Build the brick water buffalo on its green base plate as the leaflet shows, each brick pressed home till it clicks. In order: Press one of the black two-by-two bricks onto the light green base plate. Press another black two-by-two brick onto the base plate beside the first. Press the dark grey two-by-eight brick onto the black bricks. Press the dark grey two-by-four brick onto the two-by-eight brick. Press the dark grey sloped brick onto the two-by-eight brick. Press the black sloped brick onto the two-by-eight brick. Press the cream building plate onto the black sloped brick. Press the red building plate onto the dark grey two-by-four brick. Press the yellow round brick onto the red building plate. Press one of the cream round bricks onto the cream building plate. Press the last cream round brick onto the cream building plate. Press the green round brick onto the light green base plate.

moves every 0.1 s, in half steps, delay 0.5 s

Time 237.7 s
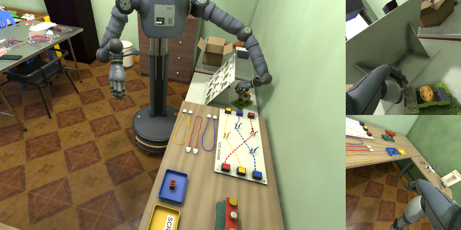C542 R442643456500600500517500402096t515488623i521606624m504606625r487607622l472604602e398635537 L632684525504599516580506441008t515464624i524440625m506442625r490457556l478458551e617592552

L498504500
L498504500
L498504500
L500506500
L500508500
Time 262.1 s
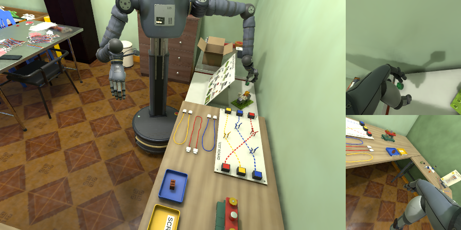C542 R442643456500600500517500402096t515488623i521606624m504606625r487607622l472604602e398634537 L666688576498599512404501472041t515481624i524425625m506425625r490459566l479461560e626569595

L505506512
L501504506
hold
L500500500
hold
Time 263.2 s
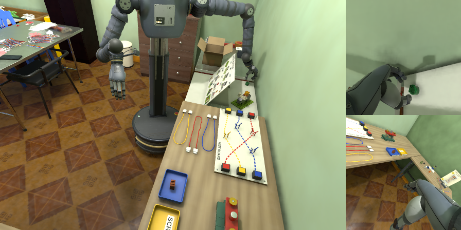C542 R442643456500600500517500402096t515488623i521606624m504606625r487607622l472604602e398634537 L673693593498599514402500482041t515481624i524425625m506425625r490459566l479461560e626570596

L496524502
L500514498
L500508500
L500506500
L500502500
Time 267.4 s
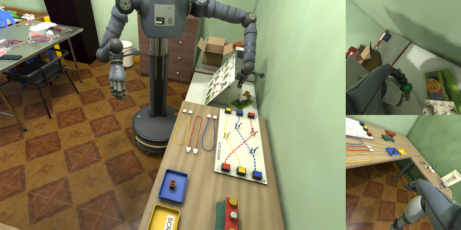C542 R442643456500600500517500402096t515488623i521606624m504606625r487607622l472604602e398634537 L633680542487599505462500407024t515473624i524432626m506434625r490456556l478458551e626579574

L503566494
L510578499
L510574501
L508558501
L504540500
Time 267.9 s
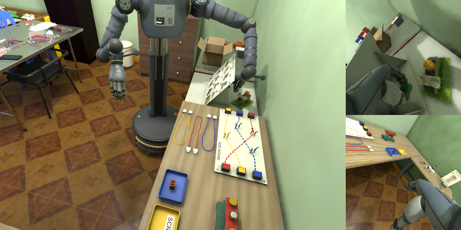C542 R442643456500600500517500402096t515488623i521606624m504606625r487607622l472604602e398634537 L622679525487599501489499401024t515473624i524433626m506434625r490456556l478458551e622585561

L502524500
L502514500
L502506500
hold
hold
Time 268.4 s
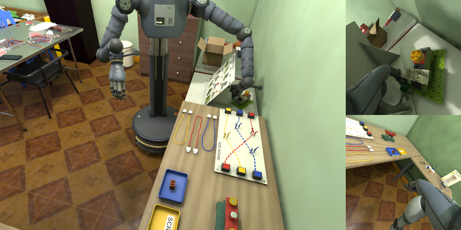C542 R442643456500600500517500402096t515488623i521606624m504606625r487607622l472604602e398634537 L624696525486599501490500401024t515473624i524433626m506434625r490456556l478458551e617594555

hold
hold
L504500502
L508500499
L508502499
L504502500
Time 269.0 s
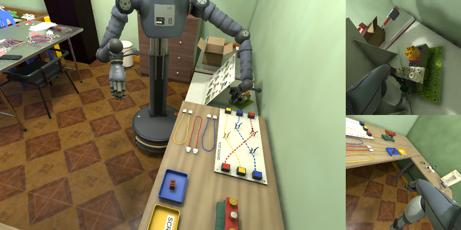C542 R442643456500600500517500402096t515488623i521606624m504606625r487607622l472604602e398634537 L624700525487599501490500401024t515473624i524433626m506434625r490456556l478458551e615597554

L500504500498500500500
L500504500
hold
L500502500
L498504500
L498504500
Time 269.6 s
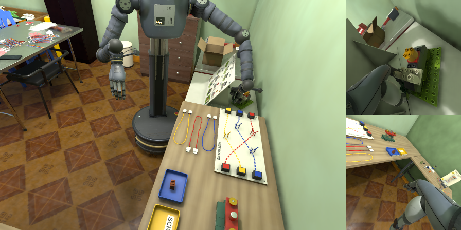C542 R442643456500600500517500402096t515488623i521606624m504606625r487607622l472604602e398634537 L626700525487599501490500401024t515473624i524433626m506434625r490456556l478458551e615597553

L498504500
hold
L500502500
Lt501484495i499509497m500507498
hold
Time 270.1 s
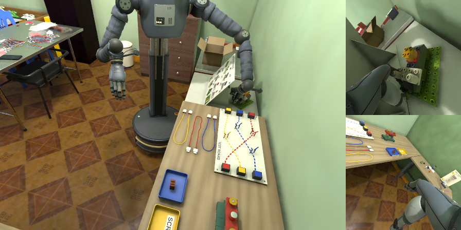C542 R442643456500600500517500402096t515488623i521606624m504606625r487607622l472604602e398634537 L625701525487599500490499401024t515473624i524433626m506434625r490456556l478458551e614598553

hold
L502502500
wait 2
L500502500
L500502498500498500500
hold
L498502500
hold
L500502500
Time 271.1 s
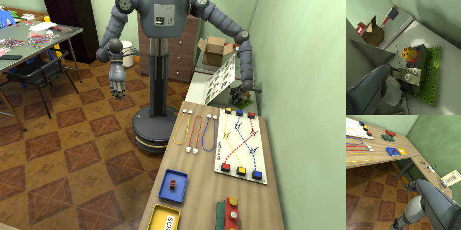C542 R442643456500600500517500402096t515488623i521606624m504606625r487607622l472604602e398634537 L625702525487599500490499401024t514473624i524433625m506434626r490456556l478458551e614598553

hold
hold
hold
Lt503475492i498513496m499512495r500501501l500500501
Lt504467487i498517494m499516493
L500506500t505466487
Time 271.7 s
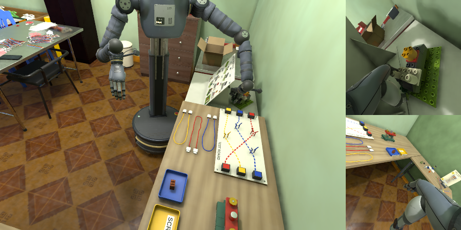C542 R442643456500600500517500402096t515488623i521606624m504606625r487607622l472604602e398634537 L625702525487599500491499400024t514473624i524433625m507434626r490456556l478458551e614598553

L500510500i497518495r499500499
L500514500i497517495
L500516500
L500520500
L500524500
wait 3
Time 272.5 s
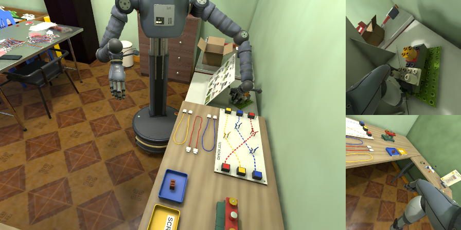C542 R441643456500600500517500402096t515488623i521606624m504606625r487607622l472604602e398634537 L625702525487599500491499400023t514472624i524433625m506435625r489457556l478458551e614599553

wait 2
L500514500t504471489i498513497m500512495r500499500l500500499
L500508500t503474491i498511497m500511496
L500506500t503476493i498510498m500510497
L500502500t502483495i499507498m500507497
Lt501494499i500503500m500503499
Lt500501500i500499500m500500499
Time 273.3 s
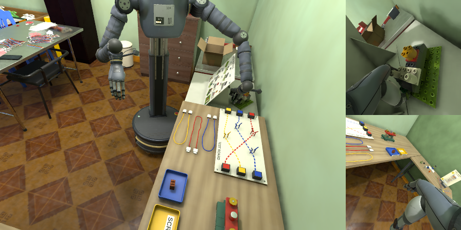C542 R441643456500600500517500402096t515488623i521606624m504606625r487607622l472604602e398634537 L625702525488599501491500400023t514473624i524435624m506436625r489457556l478458551e613599552

Lt500502500i500498500m500498500
Lt500502500i500496500m500497500
Lt500503500i500495501m500496500
Lt500505499i500491501m500494500r500501502l501502502
Lt500503499i500489501r501503504l501502505
L500502500t500501500i500488502r500502507l501501504
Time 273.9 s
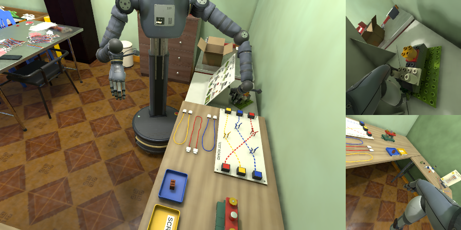C542 R441643456500600500517500402096t515488623i521606624m504606625r487607622l472604602e398634537 L625702525487599500491499400026t515475625i524434624m506435625r490457556l477458550e614598553

Li500488501r500501504l501501506
Li500489501
Li500490501r500500502l500500504
Li500495501l500500502
Li500506500r500500502
Li500509500r500500502
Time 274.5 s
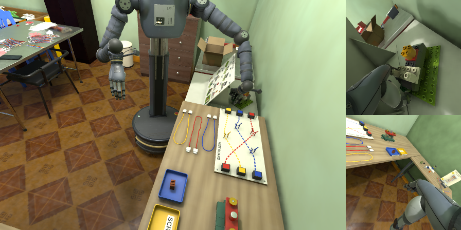C542 R441643456500600500517500402096t515488623i521606624m504606625r487607622l472604602e398634537 L625702524487599500490499400037t514480624i523429624m506427625r490459560l478460554e614598553

hold
L502494500
L500486500i500503500r500501501
L500478500i500503500
L498476502500498498500t501496500i500505500m500504500
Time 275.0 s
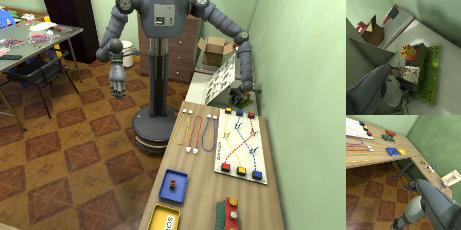C542 R442643456500600500517500402096t515488623i521606624m504606625r487607622l472604602e398634537 L625702525487599500490499400041t514479625i523420626m506427625r490459564l478461559e614599553

L496480504500496496500t501495500i500506500
L496488504501494494500t500495500i500506500m500505501
L496494504501494494500t500495500i500506500m500504500
L498498502500494496500t500495500i500506500m500505500
L500500502t500495500i500506500m500506500
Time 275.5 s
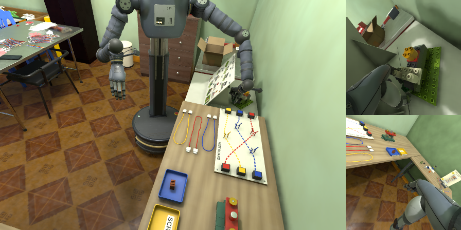C542 R442643456500600500517500402096t515488623i521606624m504606625r487607622l472604602e398634537 L625700525487599500491499400037t514479625i523428626m506427625r490460566l478461560e615597554

L498502500t500495500i500506500m500505500
L498502500t500495500i500506500m500505500
L500502500t500495500i500507500m500506500
L500504500t500495500i500501499m500505500
Lt500495500m500506500
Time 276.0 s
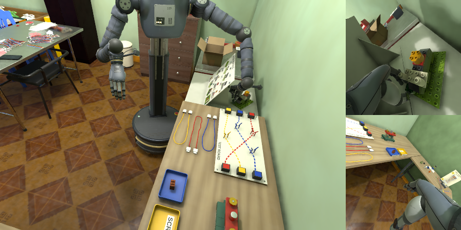C542 R442643456500600500517500402096t515488623i521606624m504606625r487607622l472604602e398634537 L625697526491600499496499400020t515471625i523438626m506435625r490460566l478461560e617594556

L500504498t500495500m500506500
L500506500t500494500m500505500
L500510500t500498499i500501500m500501499
L500514502t500493497i499504499m500502498r500500499l501500499
L500520502t501493497i499505499r500500497l501499498
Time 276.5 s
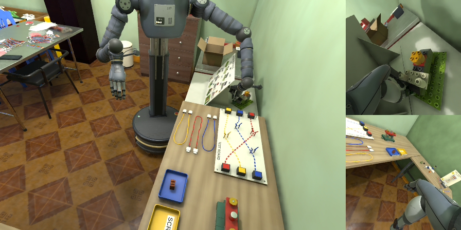C542 R442643456500600500517500402096t515488623i521606624m504606625r487607622l472604602e398634537 L625697526491600500496499400006t515465625i524444626m506443626r490460566l478461560e617594556

L498524502t501492497i499506498m500502499l501500497
L498526496t501494498m499503499r500500497
L497530494t500493497i500503499m499503498r500500497l500500498
L497532494t500493497i500503499m499504498r500500497l500500498
L497528492t500492497i500503500r500500497l500500498
